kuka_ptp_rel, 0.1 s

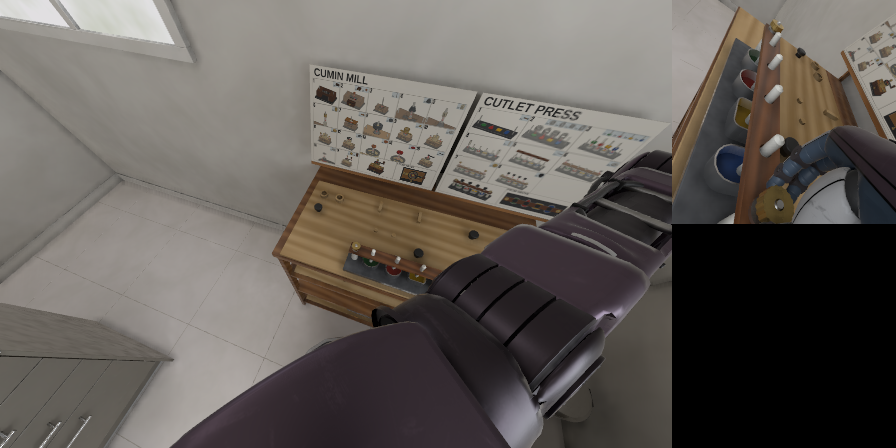R joints -25 93 -78 88 75 51 1, 97 -486 123, 0 0 -100, 97 26 0, 21, tips 13 22 105, 21 55 106, 5 55 105, -9 36 47, -18 36 43. Torso joints 917. Base. Head -30 57. Camera 109 -40 765, 47 -27 -84, -50 -87 0

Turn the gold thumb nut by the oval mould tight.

PTP_REL {A1 0.32, A2 0.14, A3 -0.16, A4 4.42, A5 12.10, A6 1.13, A7 -0.94}
GRIP(6.3)
